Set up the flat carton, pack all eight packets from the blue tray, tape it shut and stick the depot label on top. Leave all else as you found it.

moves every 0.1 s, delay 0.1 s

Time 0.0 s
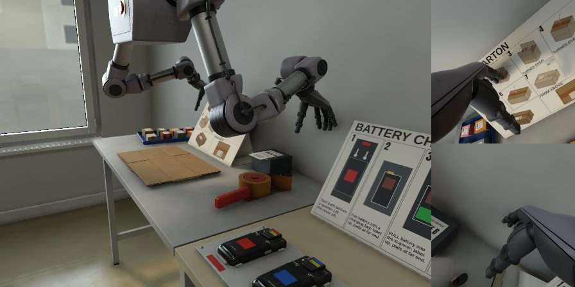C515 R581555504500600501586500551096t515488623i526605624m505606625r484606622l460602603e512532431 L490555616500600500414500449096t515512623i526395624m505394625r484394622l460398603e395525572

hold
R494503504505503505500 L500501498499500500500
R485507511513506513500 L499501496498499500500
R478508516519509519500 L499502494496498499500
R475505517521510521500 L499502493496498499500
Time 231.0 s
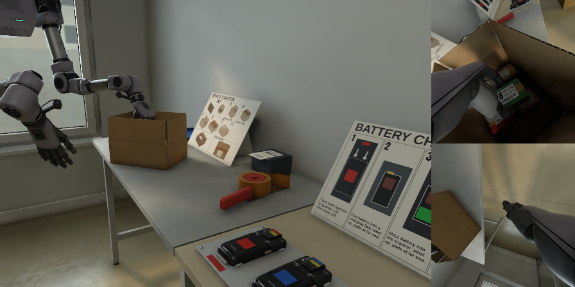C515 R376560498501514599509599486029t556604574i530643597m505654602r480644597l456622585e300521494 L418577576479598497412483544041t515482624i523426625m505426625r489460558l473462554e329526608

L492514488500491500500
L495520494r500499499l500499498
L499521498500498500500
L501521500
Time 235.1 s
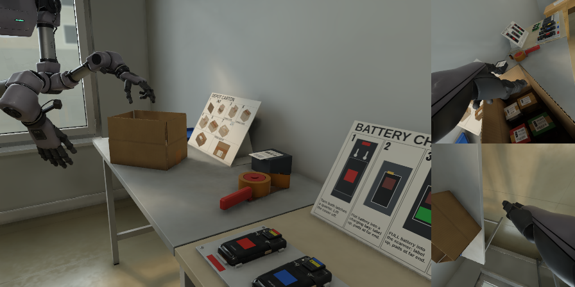C515 R376560498501514599509599486029t556604574i530643597m505654602r480644597l456622585e300521494 L419543574516598488407519531052t573442605i528372611m505377623r488438613l472455589e314526600

Lt486480487i501495494m500490491
Lt495495497i500497496m500493493l497488491
R499501499500499498500 L499501501t495497498i500497496r500497496l498493493
R493504495497494490500 L496503504501503500500
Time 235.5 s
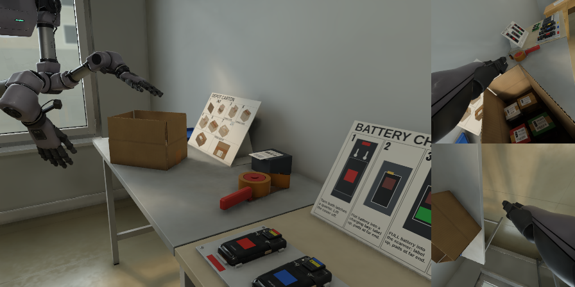C515 R376560498501514599509599486029t556604574i530643597m505654602r480644597l456622585e300521494 L419543574516598488407519531029t560399576i530358599m505350605r480356599l457383591e314526600

R487507491494489482500 L492506507501506500500t497498499r500500499l499497496
R483509490493486477500 L489508509502508500500r500501500
R483508490492485476500 L488509509502508500500r500501500
R482508488491484476500 L488509508502509500500r500497496
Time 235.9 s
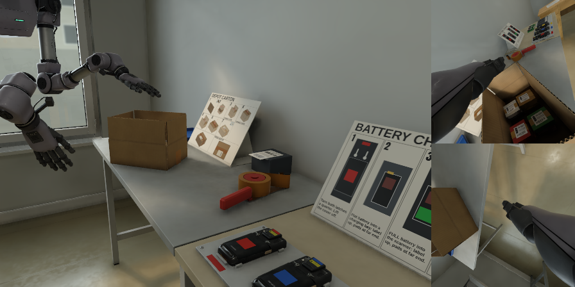C515 R371563496492521597532593483029t556604574i530643597m505654602r480644597l456622585e295523493 L416546576515598488409519537029t556396574i530357597m505346602r480359602l456378586e312527605

R482508488490484477500 L488508508502509500500t501500500
R482509489490484478500 L488507508502508501500
R483508489489483479500 L488507507502508501500
R483508489488483479500 L488506507502508500500
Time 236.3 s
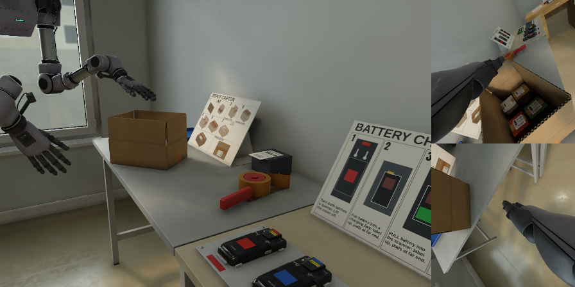C515 R364567490480539590564575482029t556604574i530643597m505654602r480644597l456622585e285524491 L411549579514598490414517549030t557396574i530357597m505346602r480359602l456378585e309527613

R483507488488483480500 L488506507502509500500t498500500
R483507489488482481500 L487506506501509500500
R484506489487482481500 L487505506501509501500t499500500
R485506489487482481500 L487504505501508501500t498499500
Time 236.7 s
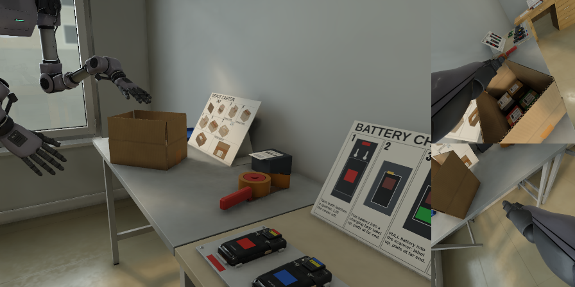C515 R357570485473560575586550491029t556604574i530643597m505654602r480644597l456622585e277525489 L406551582512599490421516559030t558397574i530357597m505346602r480359602l456378585e306527621

R485506488487482481500 L487504505501508501500
R486505488486481482500 L486504504501508500500t498499500
R487504489485481483500 L487504505501508500500t501500500
R488503490485481483500 L488504505501508500500t500500501
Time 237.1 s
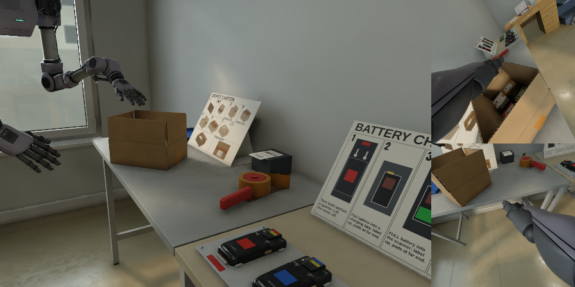C515 R351573480475580555596525507029t556604574i530643597m505654602r480644597l456622585e268525487 L400553584511599491428514568029t555396574i530357597m505346602r480359602l456378585e304526628

R488502489485481483500 L489503504500507501500
R488501489485481484500 L489502502500506501500t499500500
R489501489485481485500 L490502502500506500500
R491500490484480485500 L490502503501506500500
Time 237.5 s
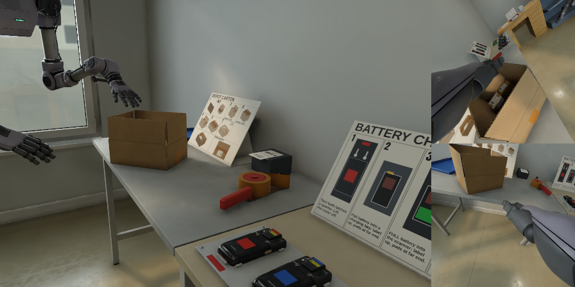C515 R346575474484594531595506530029t556604574i530643597m505654602r480644597l456622585e259523486 L396554586509599491436513575029t555396575i530357597m505346602r480359602l456378585e302524635

R492499491485482486500 L491501503501505501500
R495499494490488491500 L495500502500504501500
L498501500
L500501500500500500500
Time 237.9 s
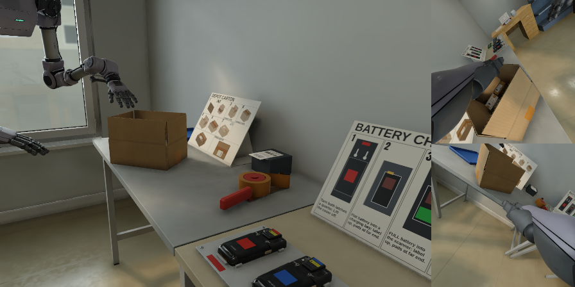C515 R343575470498600509585497552029t556604574i530643597m505654602r480644597l456622585e252521484 L392555586508599491441512580029t555396574i530357597m505346602r480359602l456378585e301523639

hold
R499500500500500500500
R500499500 L500499500
R500495500e499495500 L500494500e500495501
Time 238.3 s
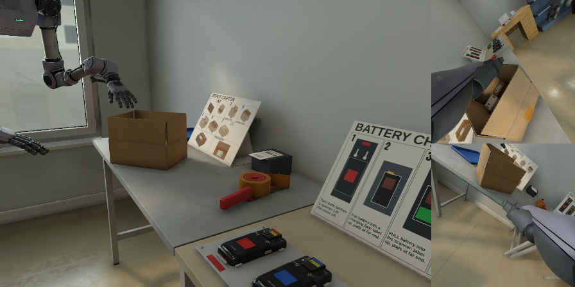C515 R343575470498600509585497552029t556604574i530643597m505654602r480644597l456622585e253522484 L392555586508599491441512580029t555396574i530357597m505346602r480359602l456378585e301523639

R500487500e500487500 L500487500e500487501
R500482500e500481501 L501482500e500481501
R500484500e500482501 L501484500e500482500
R500490500e500489501 L500490500e500489500
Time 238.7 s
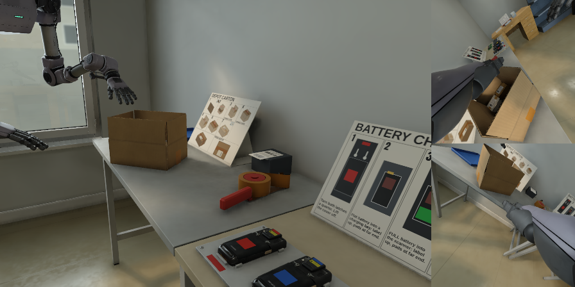C515 R343570470498600509585497552029t556604574i530643597m505654602r480644597l456622585e252517484 L392550586508599491441512580029t555396574i530357597m505346602r480358602l456378585e301518639

hold
R500500500
L500500500
hold
hold
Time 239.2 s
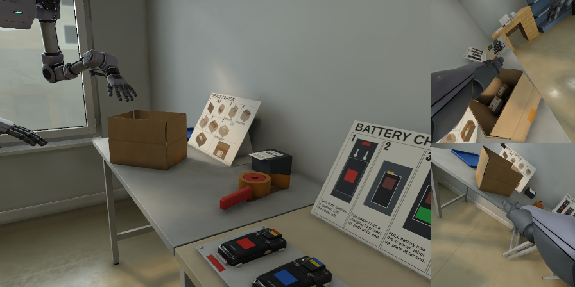C515 R344568470498600509585497552029t556604574i530643597m505654602r480644597l456622585e253514484 L392548586508599491441512580029t555396574i530357597m505346602r480358602l456378585e301515639

B501499502
B503495507
B505490515
B508486523
B511481531
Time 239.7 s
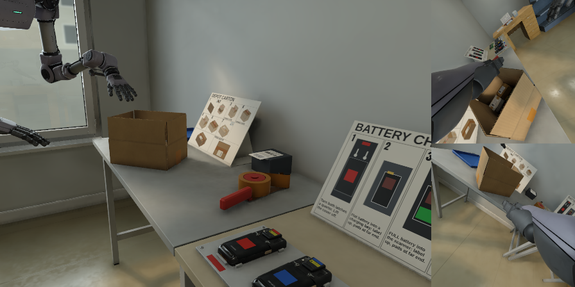C515 R346568469498600509584497555029t556604574i530643597m505654602r480644597l456622585e254514482 L392548587508599491439512578029t555396574i530357597m505346602r480358602l456378585e300515637

B513477537
B515473543
B518469550
B521466556
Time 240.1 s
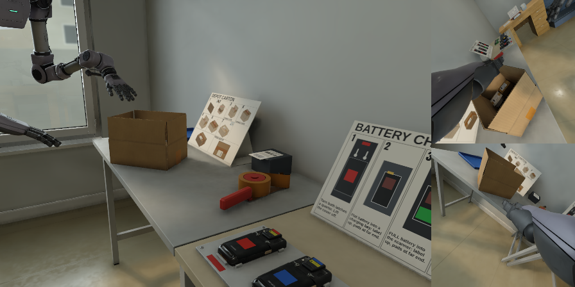C515 R358568465497600508577497564029t556604574i530643597m505654602r480644597l456622585e265514469 L390548587509599492431513571029t555396574i530357597m505346602r480358602l456378585e294515628

B523462562
B525458568
B527456571
B530453577
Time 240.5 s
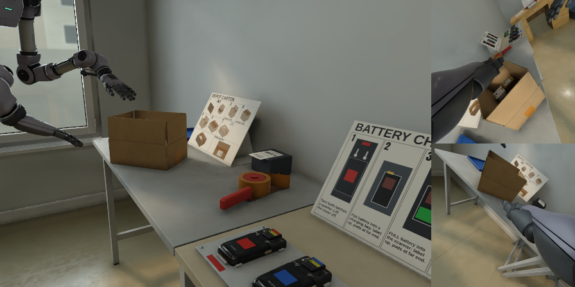C515 R378568462495600508564497576029t556604574i530643597m505654602r480644597l456622585e284514450 L388548588511599493419513558029t555396574i530357597m505346602r480358602l456378585e286515612

B531451580
B531450582
B533448586
B534448587
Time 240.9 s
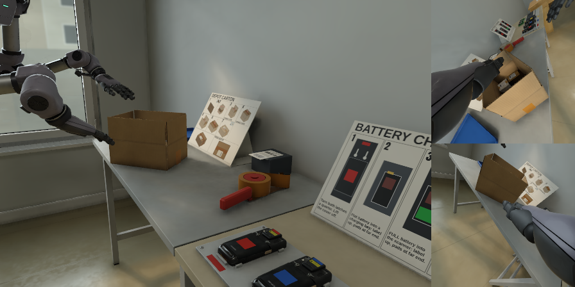C515 R405568463493600506545497589029t556604574i530643597m505654602r480644597l456622585e315514431 L385548588512599496408513538029t555396574i530357597m505346602r480358601l456378585e280515589

B535446589
B535445590
B535446590
B535446590
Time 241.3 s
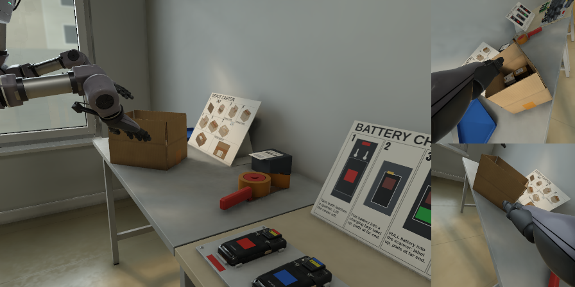C515 R433568472492600504521498598029t556604574i530643597m505654602r480644597l456622585e354514418 L382548588513599499402513514029t555396574i530357597m505346602r480358601l456378585e281515562

B534447589
B533448586
B532450583
B531451581
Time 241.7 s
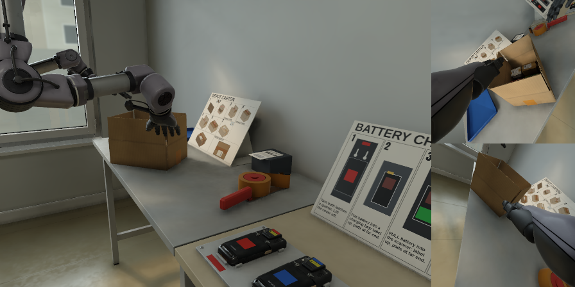C515 R457568487491600502497498600029t556604574i530643597m505654602r480644597l456622585e395514415 L379548587513599502401513489029t555396574i530357597m505346602r480358601l456378585e287515537

B530452579
B527455573
B525458568
Lr500501500 B524461564
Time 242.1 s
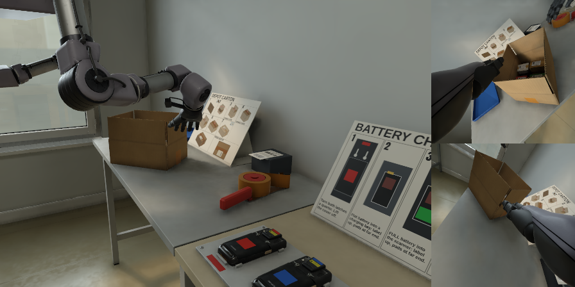C515 R475568505491600500475497597029t556604574i530643597m505654602r480644597l456622585e430514421 L377548585512599505406513468029t555396574i530357597m505346602r480358601l456378585e299515516

Lr500497496 B522464558
B520467553
B517472546
B514476540
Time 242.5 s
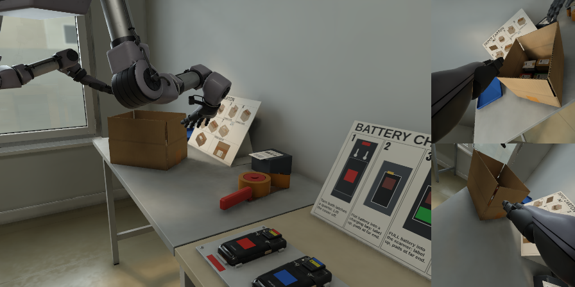C515 R485568520491600499460497591029t556604574i530643597m505654602r480644597l456622585e456514431 L376548584511599507413513453029t555396574i530357597m505346602r480359602l456378585e310515502

B511480532
B508484525
B506489517
B503494510
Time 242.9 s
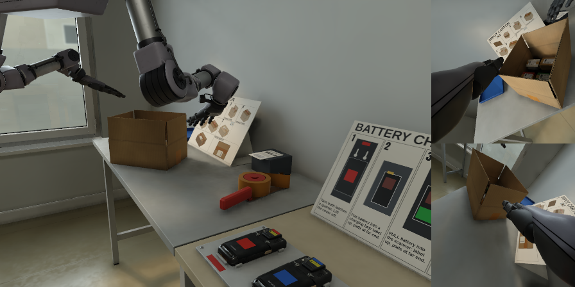C515 R490568529491600498452497588029t556604574i530643597m505654602r480644597l456622585e469514438 L376548583510599508417513445029t555396574i530357597m505346602r480358601l456378585e318515495

hold
hold
hold
hold
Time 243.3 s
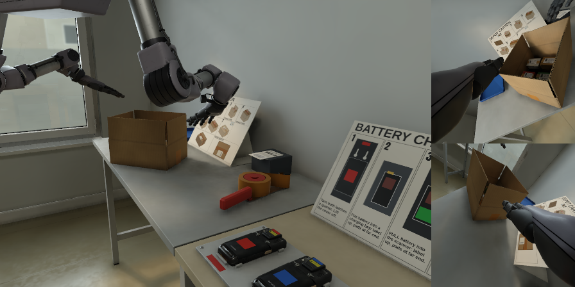C515 R490568530491600498451497587029t556604574i530643597m505654602r480644597l456622585e472514440 L375548583510599508418512445029t555396574i530357597m505346602r480358601l456378585e319515494

R496504509502497498500 L487516504498504503500
R491508518503495497500 L474533507495509506500
R487509523504494497500 L470543509496515506500
R489507520503494497500 L479545505498518503500r500501500
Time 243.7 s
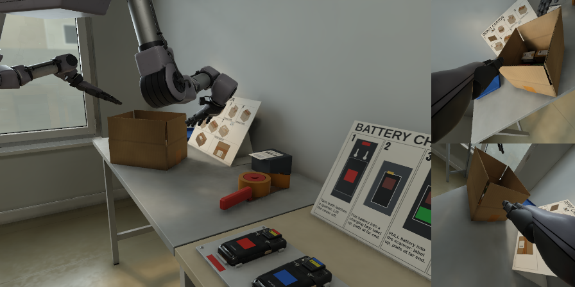C515 R487570535493600501447496585029t556604574i530643597m505654602r480644597l456622585e469516444 L368556585505600503413506451029t555396574i530357597m505346602r480358601l456378585e313514498

R492506516503495497500 L490542497499517500500r500497496
R492505514502496498500 L497532493500513499500
R494503508 L501517494
L502507497500502499500
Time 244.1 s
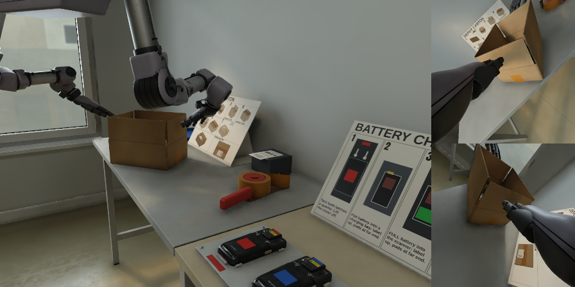C515 R484572541497600504441495581029t556604574i530643597m505654602r480644597l456622585e462519452 L364572583504600501404505471029t555396574i530357597m505346602r480359602l456378585e309512504

hold
L499500500500500500500
hold
hold
R494497500 L506497497
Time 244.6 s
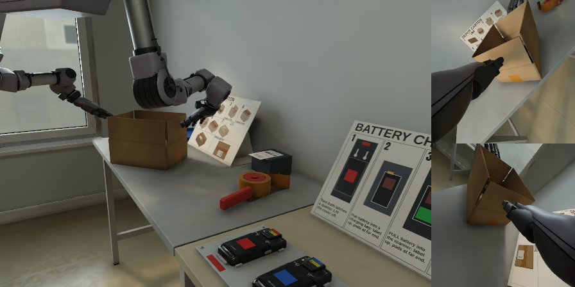C515 R484572541497600504441495581029t556604574i530643597m505654602r480644597l456622585e461519453 L365572583505600501404505472029t555396574i530357597m505346602r480358601l456378585e310513504

R486495501 L513495493
R474498506500498500500 L523496490500502499500
R466503512501495500500 L530500492501505498500
R468512515501492500500i500499501 L532508499501510496500
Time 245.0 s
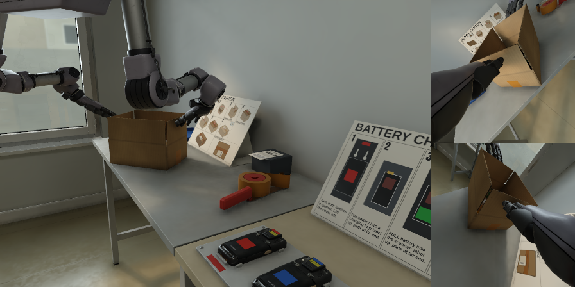C515 R477572543497600504440495580029t556604574i530642597m505654602r480644597l456622585e456520454 L371571580506600501404506473029t555396574i530358598m505346602r480358601l456378585e315515501

R476520512500489500500i500500501 L530516504501514493500
R484527508500487501500i500500501 L527523508501517492500
R492530505500486500500 L523528510501518492500i500497497m500501500
R500529503500487500500i500501499m500498502 L520532511500518492500
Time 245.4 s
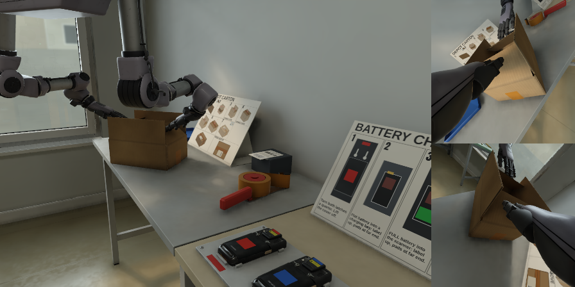C515 R468579548495600505429493570030t556604574i530642598m505655599r480644597l456622585e448520462 L383578582516599501401516493029t555396574i530357597m505347603r480358601l456378585e326518506

R504527501499487500500 L519532512499517492500m500499498
R505519498499491499500 L527522505499514495500m500499499
Rm500494508 L537511498500510499500m500499500
Ri500498502m500494508r500499502 L542506492500509501500m500501501r500498497
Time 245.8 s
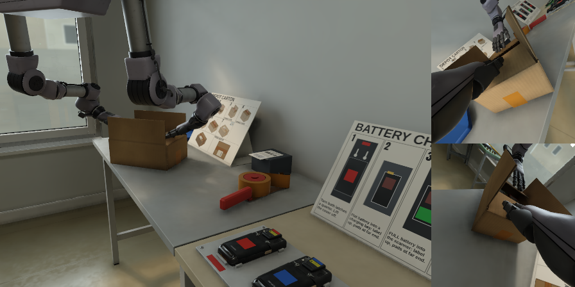C515 R469587550493600506421491560032t556604574i530645595m505657597r480645597l456622585e453520469 L393588586526597497404526514030t555396574i530356597m505345600r480358601l456378585e336518521

Rm500493509r500499502 L542504492500509502500m500501502r500498497
Ri500498503m500492509 L542503493500508502500r500498497
Rm500492509r500500501 L541503493500508501500
Ri500498502m500492509 L540505493499507500500t499500500m500500499r500496495
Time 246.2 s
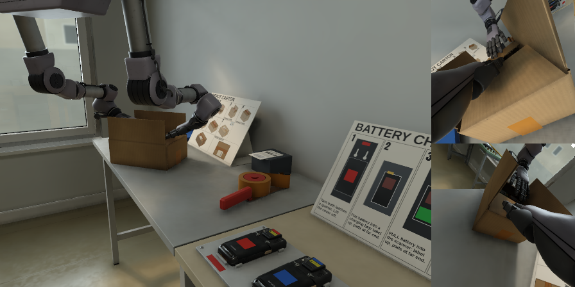C515 R469587549493600506420491560031t556604574i530644597m505656599r480645597l456622585e453520469 L410589583524597494406525525030t555396574i530356597m505346602r480358601l456378585e352518525

R503500497i500498502m500492509 L536508495499507499500m500499498r500497496
R513487493500500501500m500492509 L524515495499504498500
R522471489502501503500i500500499m500492508 L511520497499502496500m500499499r500497496
R517458488504501506500i500501499m500499500 L503517498m500499499r500498497
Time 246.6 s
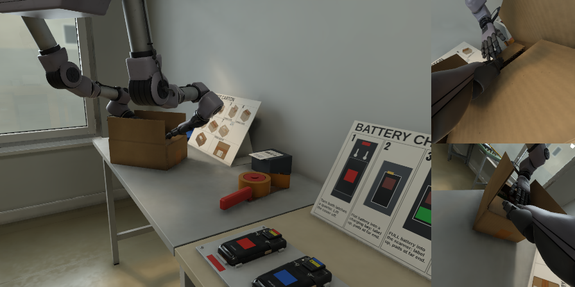C515 R472584548492599506421490560026t556604574i530642599m505649607r480645598l456622585e455520467 L422593581526596491409528532030t555396574i530356597m505347602r480357600l456378585e364514531

R502452491506502508500m500504495 Lt499499500m500499499
R486454491506502509500i500501499m500506494 Lm500499498r500498497
R475461490507502509500 Lt500500501m500500499r500498496
R465476486506502508500 Lm500501500r500498496
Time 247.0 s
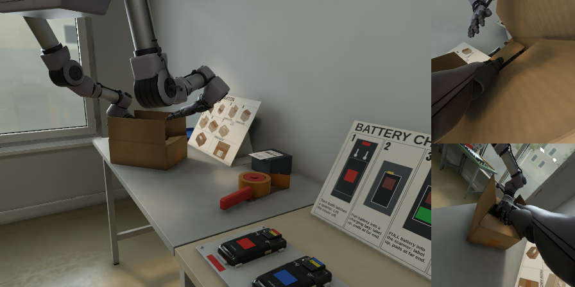C515 R470565545483597515424477561029t556604574i530643597m505652603r480645598l456622585e461519456 L423596581528595490410530533030t555396574i530356597m505345601r480357600l456378585e365513535

R458492480505502507500 Lr500498495
R454505477504502507500 Lm500500499
R454509476504501506500 Lm500500499r500499497
R456510476504501505500 Lt500500499m500500498r500499500
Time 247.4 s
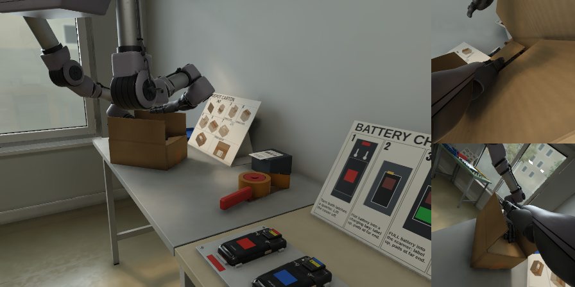C515 R453563537474594522428466561029t556604574i530643597m505653602r480645598l456622585e450519444 L423596581528595490410530533030t555396575i530356597m505346602r480355596l456378585e365513535

R458510477504501505500 Lm500499497r500500502
R473506485 Lm500499497
R490502495 L499502499t499499500m500498495
Lt500499500m500497494
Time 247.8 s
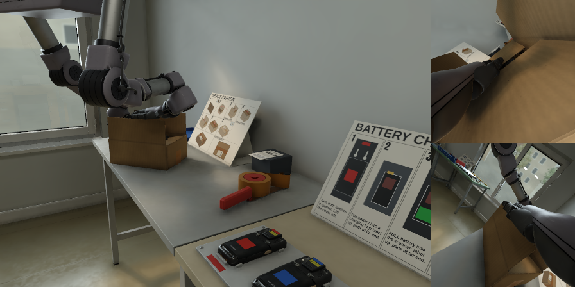C515 R439566530470592527431460560029t556604574i530643597m505653602r480645598l456622585e435516436 L423596581528595490410530533030t555396574i530356597m505346601r480355597l456378585e365512535

Lm500497494
Lt501500500m500497493
Lm500497493
R500506499 Lm500497494
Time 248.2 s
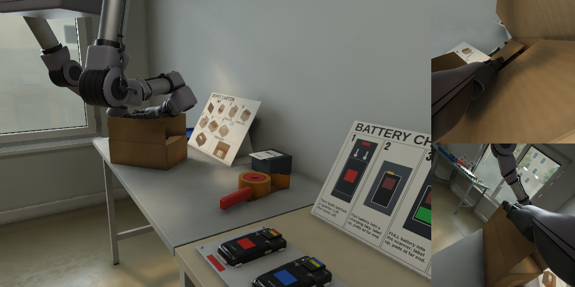C515 R439566530469591526431460560029t556604574i530643597m505653602r480645598l456622585e435516436 L423596581528595490410530533031t556396574i530356596m505343597r480354597l456378585e365513535

R500516499 Lt499500501i500501501m500502503
R500520500 Lt501501501m500506509r500501501
R501517501 Lt500501501m500506509
R503510505r500499500 Lt501501500m500501502
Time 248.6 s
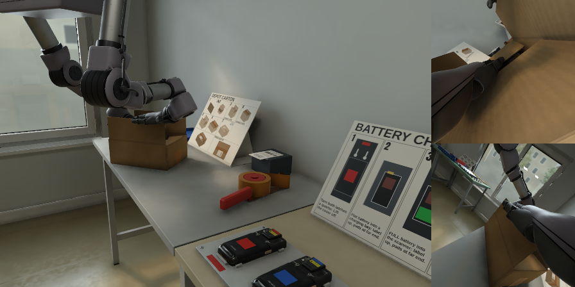C515 R439571530469591527431459560029t556604574i530643597m505653602r480646596l456622585e435516437 L423596581528595490410530533031t557397575i530356596m505344598r480355597l456378585e365513535

R505507512r500496504 Lt499500500i500501501m500501502
R506506517r500496505 Lm500502503r500501500
R507507519r501495506 Lm500503504
R507510519498500499500r501494506 Lm500504505
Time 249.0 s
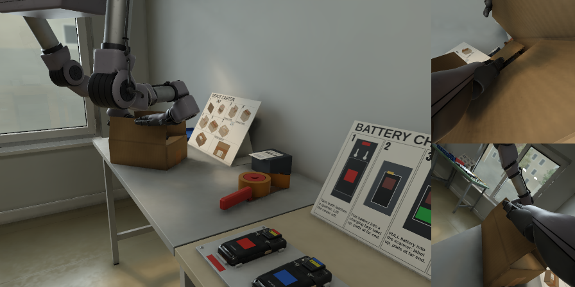C515 R441573535469591528431458559029t556604574i530643597m505653602r480648594l456622585e438518441 L423596581528595490410530533031t556397575i530357597m505344599r480355597l456378585e365513535

R507513519499500499500r501494506 Lt500499500
R507516518502501498500r501493506 Lm500504505r500500501
R507519517505501496500r501493506
R505517513504501496500r501494505 L496496499497498503500t501500500
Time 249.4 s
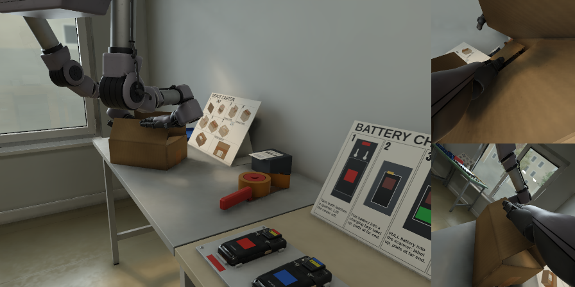C515 R444577543469590532430456557030t556604574i530643597m505655600r480646596l456622585e441519448 L423596581528595490410530533030t556396574i530357597m505345600r480355597l456378585e365513535

R503510508r500496503 L492485498490496506500t501500500m500505505
R501505502499501498500r501496504 L488476497484494508500i500499500
Rm500496505 L487473498482493508500t501500500
L486471498482493508500t501500500
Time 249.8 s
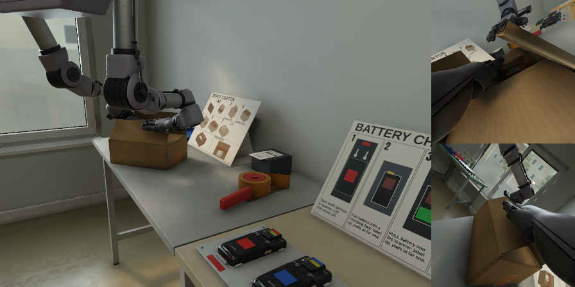C515 R445580547471589536429455554031t556604574i530643597m505657598r480644596l456622585e443520452 L420589580522595477407528523029t557396574i530357597m505349604r480355597l456378585e363514533

R500503499498501499500m500495506r500497504 L485469498482492508500t499500500i500500499m500499499
Rm500495507r500496504 L481464499487490505500i500501500m500497497
Rm500494507 L475457502496487501500i500500499
Rm500494508r501496505 L471456503504484499500
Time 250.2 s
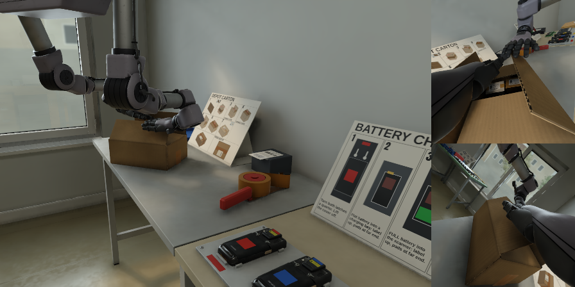C515 R445580547471589536429455554031t556604574i530643597m505656599r480644596l456622585e443520451 L414575579519590461403523506029t556396574i530357597m505348603r480356598l456378585e358516530

Rm500493508 L472459505509483497500
Rm500493508 L480470509511484496500
Rm500492508r501495506 L490487517511484495500
Rr501496505 L501502523511484495500i500500501
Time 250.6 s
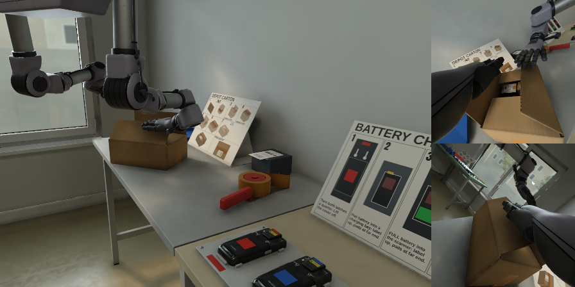C515 R445579547471588537430454554030t556604574i530643597m505655600r480644597l456622585e443520451 L404561582529593478405527487029t556396574i530357596m505347602r480356598l456378585e342519518

Rm500493507r501496506 L505510527511483496500
Rm500493508r501495506 L507514527512483496500
Rm500493508r501496505 L507516528512483496500
Rm500493508 L505512522510487497500
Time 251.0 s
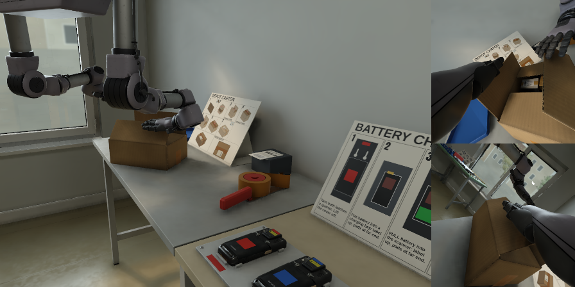C515 R445579547471588537430454554030t556604574i530643597m505654601r480645597l456622585e443520451 L407565595538593500412536470030t556396574i530357597m505347602r480356598l456378585e341520514

L503506511506493499500
Rm500492508
hold
hold
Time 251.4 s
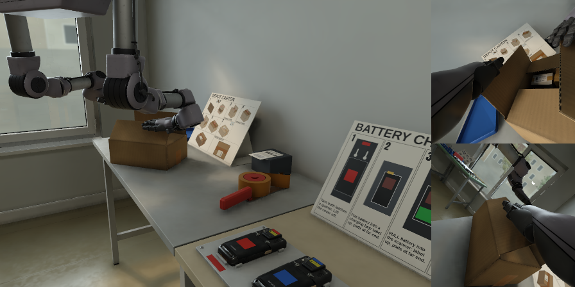C515 R445579547471588537430454554029t556604574i530643597m505654601r480645597l456622585e443520451 L408567599539592510415540464030t556396574i530357597m505347602r480356598l456378585e343520513

L500510499
L500519499
Rm500492508 L500520498
L499513497499500500500
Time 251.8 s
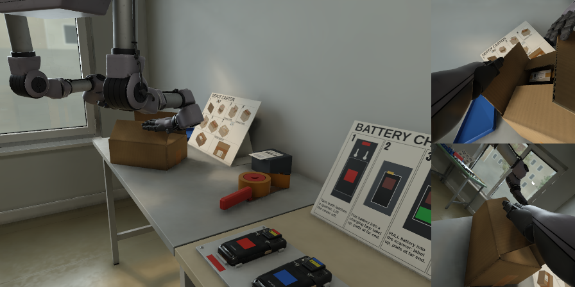C515 R445579547471588537430454555029t556604574i530643597m505654601r480645597l456622585e443520451 L408572599539592510415540464030t556396574i530356596m505347602r480356598l456378585e343520513

L496508489497500501500i500500499
Rm500492509 L493506481495500503500i500502502
L492506476494501503500i500503504
L492506476494501503500
